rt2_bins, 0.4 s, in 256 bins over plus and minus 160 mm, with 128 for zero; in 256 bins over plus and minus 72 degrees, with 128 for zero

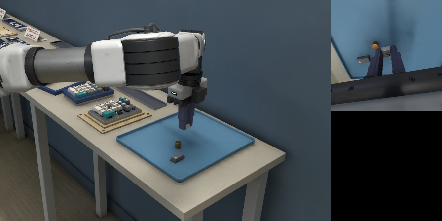R 745 24 68, 0 0 -100, 93 37 0, 17. Base. Camera 225 -798 593, 43 78 -45, 88 -47 3

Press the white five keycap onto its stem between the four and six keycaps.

0 90 200 131 128 128 182 224 128 128 128
